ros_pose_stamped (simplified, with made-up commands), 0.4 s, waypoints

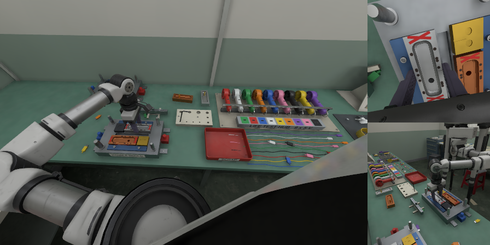R 680 34 63, -10 4 -99, -90 42 10, 46. Base. Head -22 52. Camera 240 -28 585, 57 -23 -79, -38 -93 0
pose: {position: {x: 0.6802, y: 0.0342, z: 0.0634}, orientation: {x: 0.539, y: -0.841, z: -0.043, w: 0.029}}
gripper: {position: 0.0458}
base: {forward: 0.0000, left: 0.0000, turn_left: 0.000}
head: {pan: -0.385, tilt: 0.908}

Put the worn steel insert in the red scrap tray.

pose: {position: {x: 0.6803, y: 0.0340, z: 0.0697}, orientation: {x: 0.536, y: -0.836, z: -0.096, w: 0.065}}
gripper: {position: 0.0358}
base: {forward: -0.0001, left: 0.0001, turn_left: 0.000}
